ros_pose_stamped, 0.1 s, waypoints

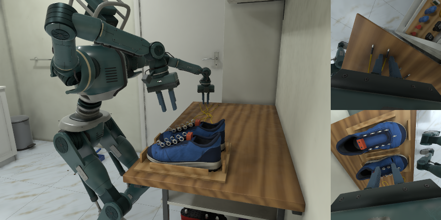R 455 -175 195, 21 10 -97, -97 -9 -21, 30. L 373 657 12, 0 0 -100, 93 37 0, 18. Base. Camera 809 -1004 435, -39 88 -27, 92 40 -3
right_pose: {position: {x: 0.4547, y: -0.1753, z: 0.1948}, orientation: {x: -0.738, y: 0.665, z: -0.043, w: 0.107}}
right_gripper: {position: 0.0305}
left_pose: {position: {x: 0.3726, y: 0.6570, z: 0.0121}, orientation: {x: 0.561, y: 0.828, z: 0.002, w: 0.001}}
left_gripper: {position: 0.0178}
base: {forward: 0.0000, left: 0.0000, turn_left: 0.000}

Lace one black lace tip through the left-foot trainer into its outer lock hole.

right_pose: {position: {x: 0.4546, y: -0.1757, z: 0.1951}, orientation: {x: -0.741, y: 0.662, z: -0.042, w: 0.109}}
left_pose: {position: {x: 0.3726, y: 0.6571, z: 0.0121}, orientation: {x: 0.565, y: 0.825, z: 0.003, w: 0.001}}
base: {forward: 0.0002, left: -0.0002, turn_left: 0.000}
